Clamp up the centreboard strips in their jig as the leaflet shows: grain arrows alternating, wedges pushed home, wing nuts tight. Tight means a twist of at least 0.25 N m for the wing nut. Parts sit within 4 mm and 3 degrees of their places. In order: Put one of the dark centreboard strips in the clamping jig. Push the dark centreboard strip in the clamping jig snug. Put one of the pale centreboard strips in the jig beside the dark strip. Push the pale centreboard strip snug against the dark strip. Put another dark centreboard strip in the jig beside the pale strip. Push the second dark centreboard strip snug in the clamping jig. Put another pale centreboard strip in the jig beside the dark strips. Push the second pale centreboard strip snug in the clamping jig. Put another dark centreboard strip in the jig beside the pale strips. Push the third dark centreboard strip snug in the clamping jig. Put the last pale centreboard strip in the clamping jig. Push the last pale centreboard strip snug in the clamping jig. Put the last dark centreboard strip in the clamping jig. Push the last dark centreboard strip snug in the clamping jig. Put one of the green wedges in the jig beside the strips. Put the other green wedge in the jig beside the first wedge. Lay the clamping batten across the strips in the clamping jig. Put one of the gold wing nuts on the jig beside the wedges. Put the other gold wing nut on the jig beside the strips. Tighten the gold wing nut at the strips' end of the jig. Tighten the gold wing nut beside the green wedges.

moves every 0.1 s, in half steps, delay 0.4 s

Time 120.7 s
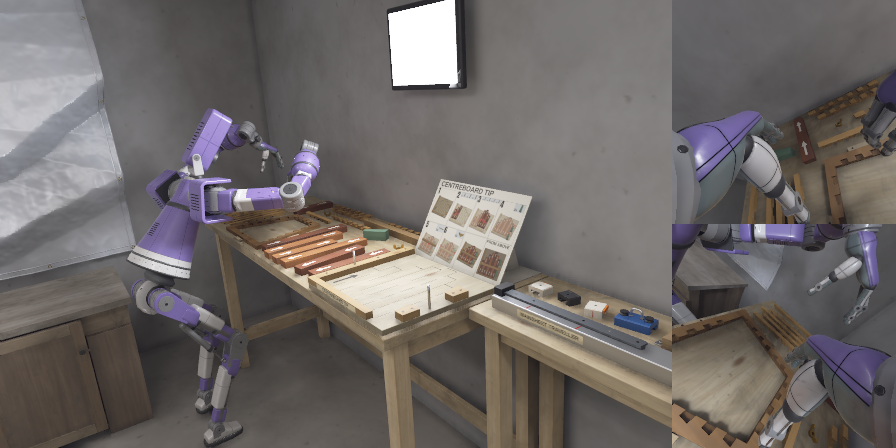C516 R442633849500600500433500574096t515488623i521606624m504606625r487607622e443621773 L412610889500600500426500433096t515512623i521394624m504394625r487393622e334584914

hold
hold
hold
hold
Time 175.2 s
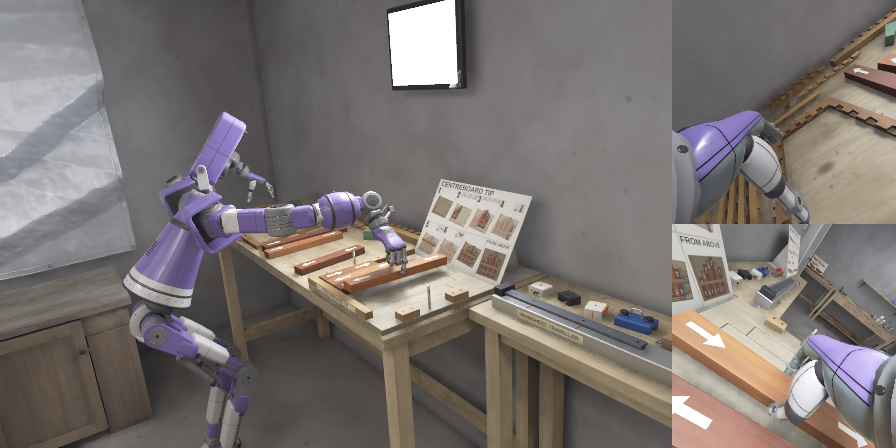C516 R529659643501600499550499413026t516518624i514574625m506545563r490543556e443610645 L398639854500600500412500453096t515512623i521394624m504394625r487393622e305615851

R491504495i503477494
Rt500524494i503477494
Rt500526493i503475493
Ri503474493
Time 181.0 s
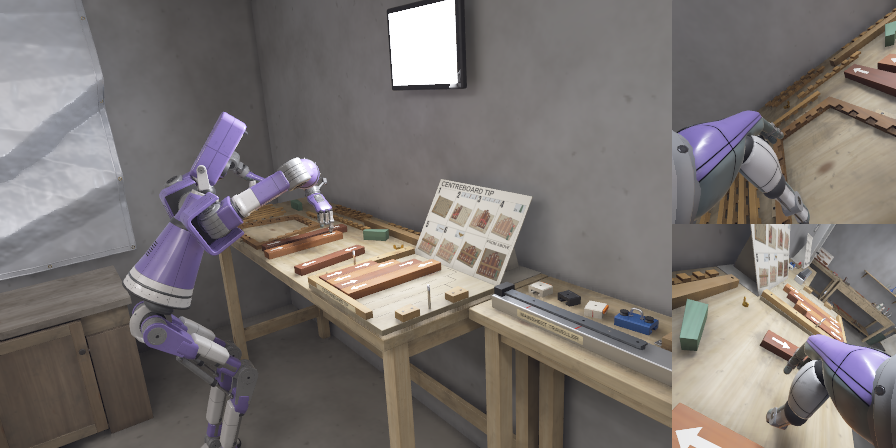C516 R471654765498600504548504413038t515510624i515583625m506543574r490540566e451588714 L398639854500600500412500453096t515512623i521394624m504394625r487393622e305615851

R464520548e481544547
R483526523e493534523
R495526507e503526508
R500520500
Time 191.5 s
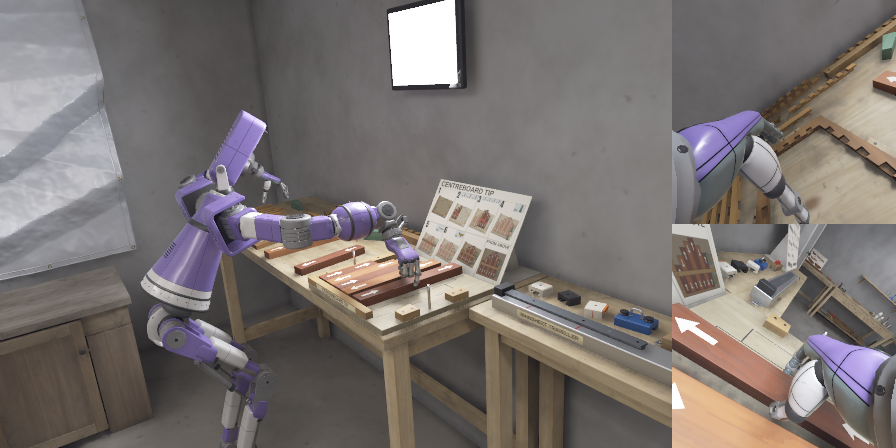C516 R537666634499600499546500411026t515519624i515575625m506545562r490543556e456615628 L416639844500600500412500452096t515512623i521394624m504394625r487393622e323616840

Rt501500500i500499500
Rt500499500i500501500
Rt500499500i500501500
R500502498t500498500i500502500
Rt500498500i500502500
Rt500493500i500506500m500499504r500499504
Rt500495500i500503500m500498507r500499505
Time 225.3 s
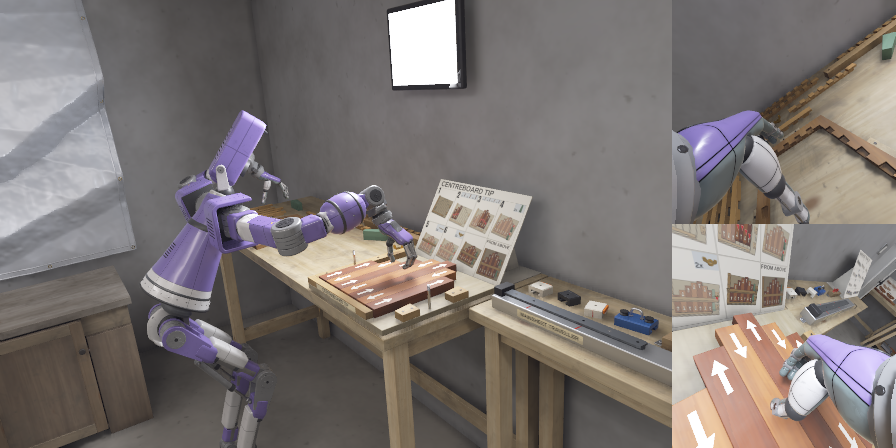C516 R532654652488599509586515451039t515522624i521576625m504578625r488578621e450617623 L416639844500600500412500452096t515512623i521394624m504394625r487393622e323616840

R492500643499444496500
R492500639501444496500e542492551
R492500643503444495500
R494500640503446495500
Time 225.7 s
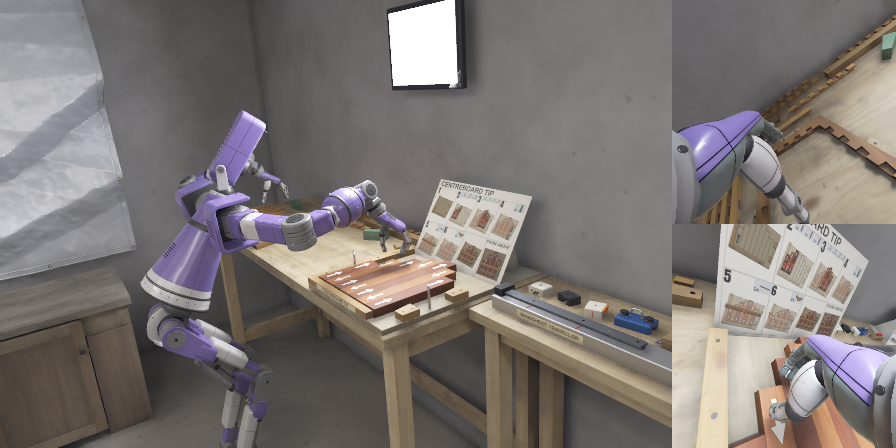C516 R530654681488599502599512488044t515517625i521576625m504577625r488577621e457616629 L416639844500600500412500452096t515512623i521394624m504394625r487393622e323616840

R494500642503444495500
R494500642505444495500
R492500641505444495500e536500584
R492500641503444493500e534498594
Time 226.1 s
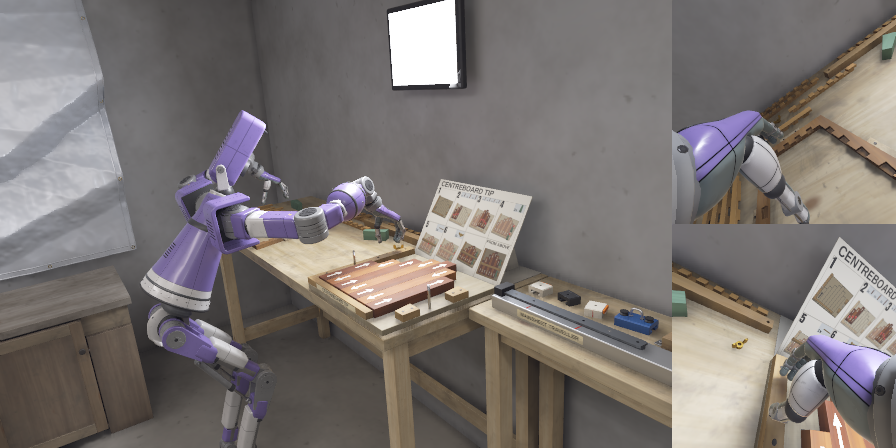C516 R529654709491600498596509526044t515517625i521576625m504577625r488577621e466615640 L416639844500600500412500452096t515512623i521394624m504394625r487393622e323615840

R494498640503444493500e529500603
R494500638503446495500e522506608
R493502632505448495500e516510613
R494502614503456495500e507506604
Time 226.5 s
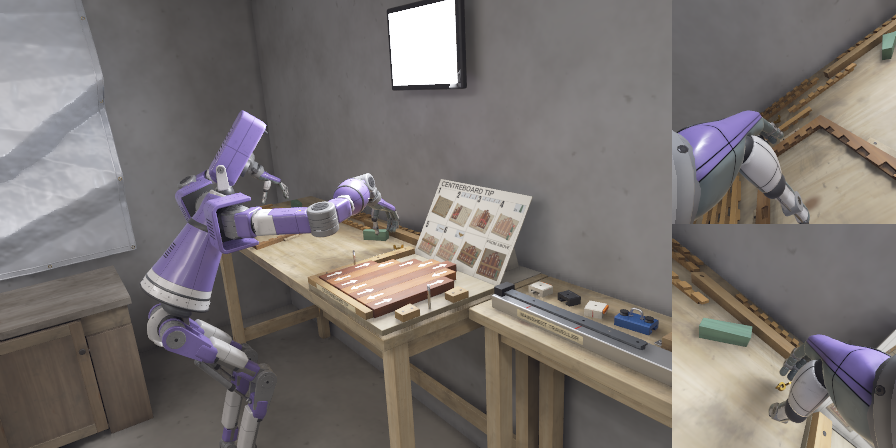C516 R528655739495600498578505562044t515517625i521576625m504577625r488577621e474616656 L416639844500600500412500452096t515512623i521394624m504394625r487393622e323616840

R497504579503468495500
R500510540
R500510514502494498500
R500506502
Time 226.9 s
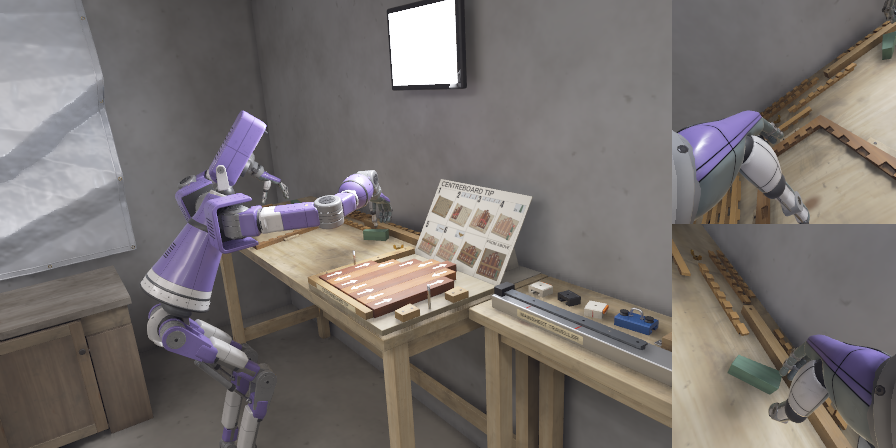C516 R526655766499600499549502587044t515517625i521576625m504577625r488577621e479617679 L416639844500600500412500452096t515512623i521394624m504394625r487393622e323616840

hold
hold
R502516498
R502532498500500502500
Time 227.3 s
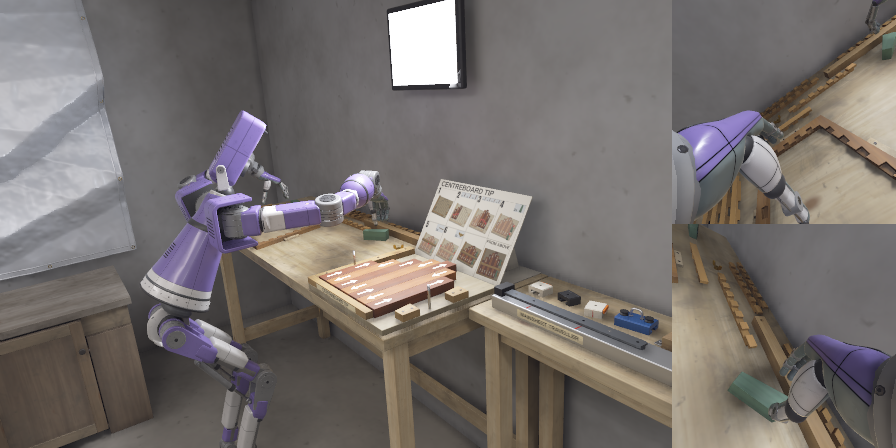C516 R526656774500600500539500592044t515517625i521576625m504577625r488577621e479618689 L416639844500600500412500452096t515512623i521394624m504394625r487393622e323616840

R502542498
R500540500
R500532500
R500524500
R500510500
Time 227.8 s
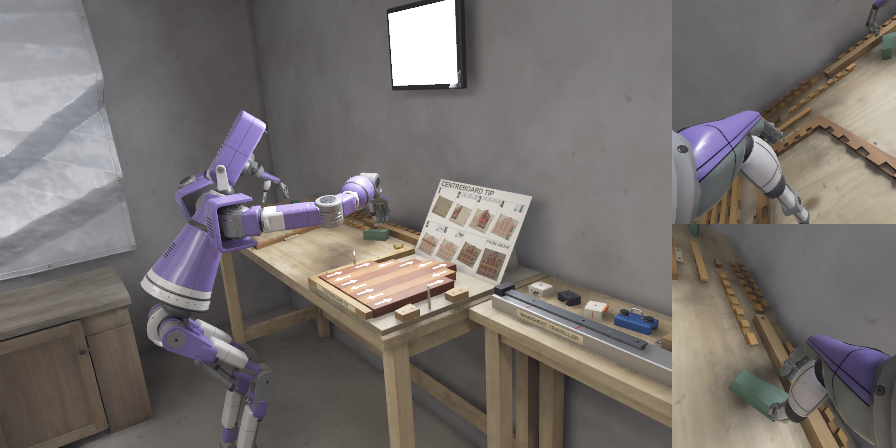C516 R526660774500600500539500592044t515517625i521576625m504577625r488577621e479619689 L416639844500600500412500452096t515512623i521394624m504394625r487393622e323616840

hold
hold
Rt500504500i500497500m500497500r500497500
Rt500509500i500492500m500492500r500492500
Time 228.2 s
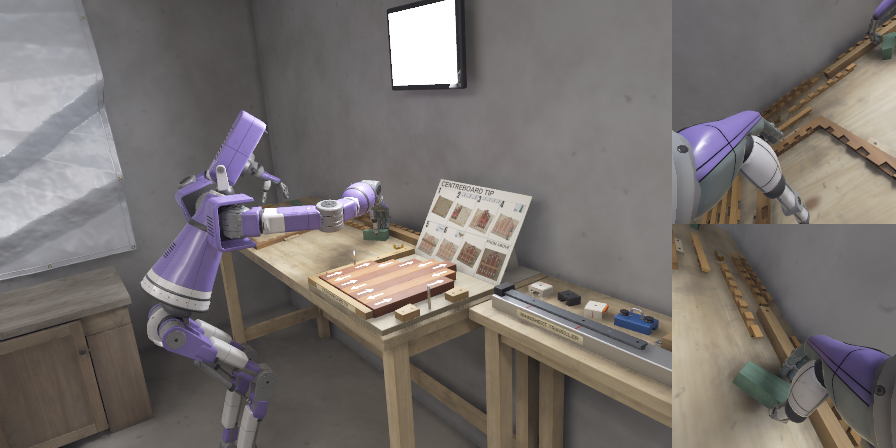C516 R526666774500600500539500592044t515517625i521576625m504577625r488577621e479623689 L416639844500600500412500452096t515512623i521394624m504394625r487393622e323616840

Rt500513500i500488500m500488500r500488500
Rt500502500i500498500m500498500r500494500
Rt501509498i500498499m500500499r500499500
Rt502521493i500493497m500498498r500497499
Rt503530489i500485495m500493497r500495499
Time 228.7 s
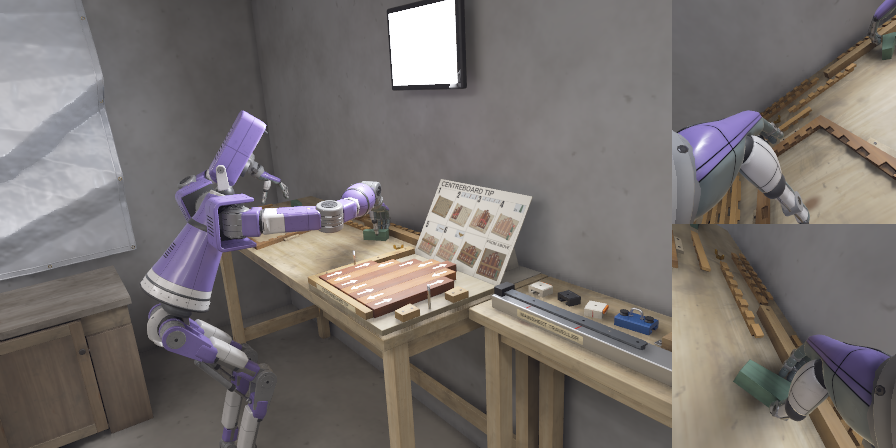C516 R526667774500600500539500592034t515523625i521571625m504572625r488572621e479623689 L416639844500600500412500452096t515512623i521394624m504394625r487393622e323616840

Rt502527491
Rt501526491i499482495m500491498r501494498
Rr501494498
hold
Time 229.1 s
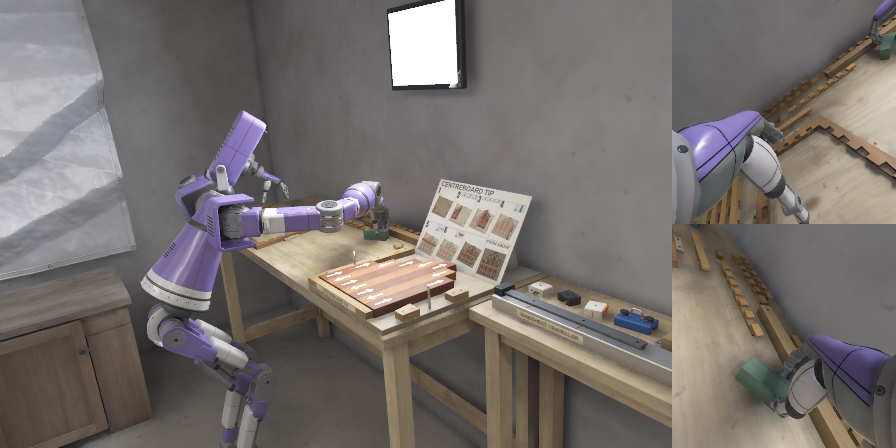C516 R526667774500600500539500592028t516527624i521570625m504570625r487570622e479623689 L416639844500600500412500452096t515512623i521394624m504394625r487393622e323616840

Rt500527490
R500494500
R500470500
R500442500
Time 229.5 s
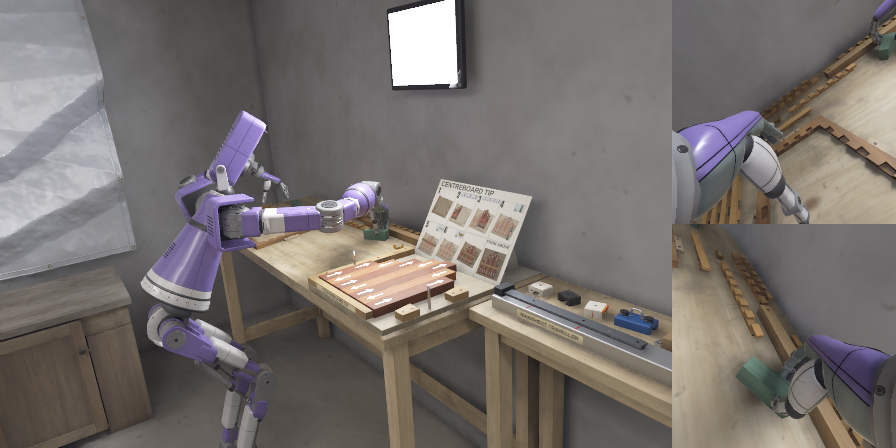C516 R526667774500600500539500592027t516527624i520569625m504569625r487569621e479623689 L416639844500600500412500452096t515512623i521394624m504394625r487393622e323616840

R499416496
R499408490500504500500e499450496
R498422472500510500500
R495452450500516500500
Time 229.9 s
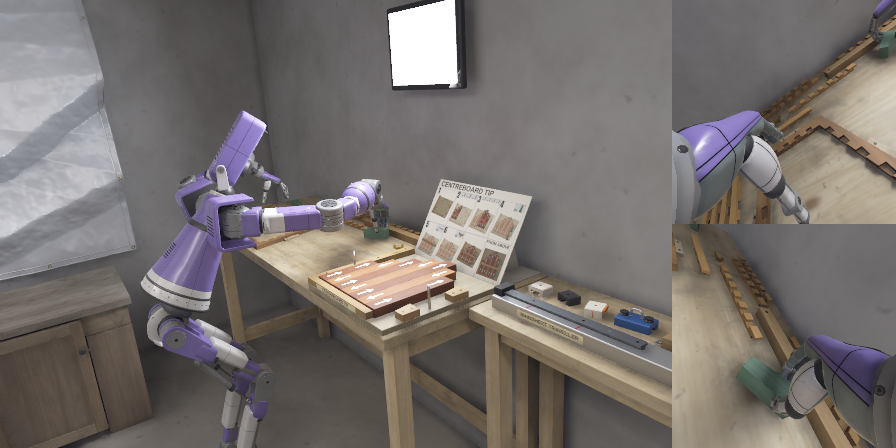C516 R526663774500600500539500592027t516527624i520569625m504569625r487568621e479622689 L416639844500600500412500452096t515512623i521394624m504394625r487393622e323616840

R494478414500526500500t499527490r500496499
R491490384500538500500
R489498368500544500500
R488500364500544502500e468496377
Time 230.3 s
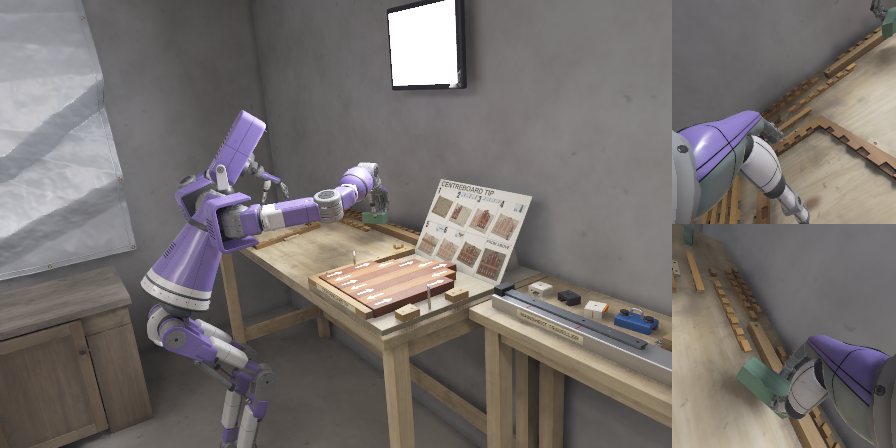C516 R526647770500600500544500590027t516527624i520569625m504569625r487568621e479614687 L416639845500600500412500452096t515512623i521394624m504394625r487393622e323615840

R489500366500544502500
R488500364500544502500
R489502366498544502500
R490500364498544502500t498527490m501492497
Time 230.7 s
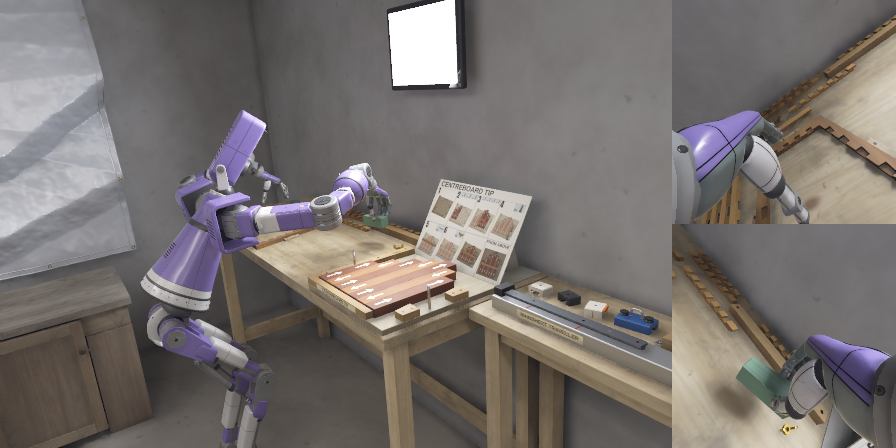C516 R524645747501600501566499575027t516526624i520569625m504569625r487569621e477613666 L416639844500600500412500452096t515512623i521394624m504394625r487393622e323615840

R490500364498544500500
R488500364500544500500
R488500364500546502500
R489500366498544502500
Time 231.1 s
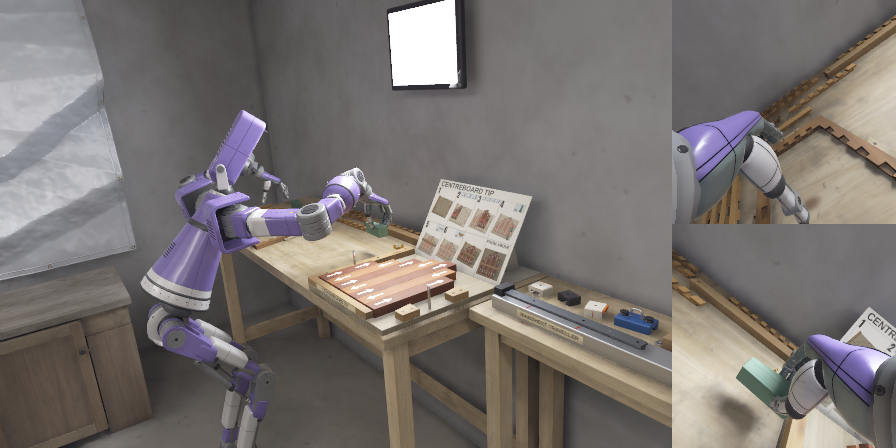C516 R522645720500600501586500551027t516526624i520569625m504569625r487569621e468614644 L416639844500600500412500452096t515512623i521394624m504394625r487393622e323615840

R489500366498544502500
R491500366498544500500
R490500364500544500500e435510455
R488500364500544500500e438512461
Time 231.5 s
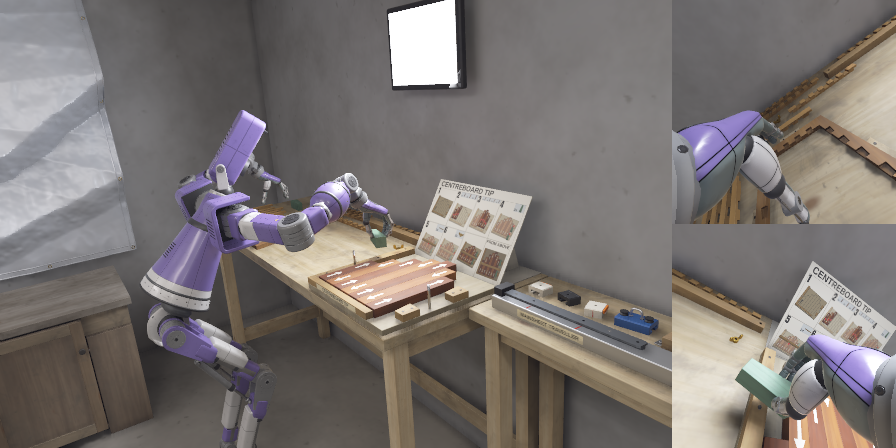C516 R519645692500600501598499522027t514526624i520568625m504569625r487569621e455615627 L416639844500600500412500452096t515512623i521394624m504394625r487393622e323615840

R488500364500546500500e441512468
R489498366498544500500e450510475
R491500366498544502500
R491500366500544502500
